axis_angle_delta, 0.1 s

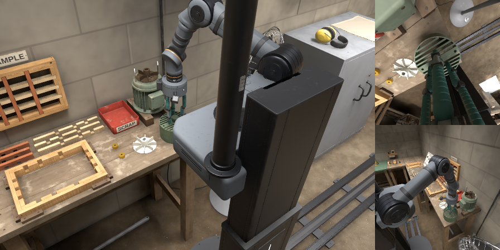R 457 -33 89, 1 0 -100, 19 -98 0, 46. Base. Camera -424 538 915, 63 -45 -64, -58 -81 1

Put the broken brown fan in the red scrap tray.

position: 0.0 0.0 0.9; rotation: 0.26 0.88 0.41 0.1
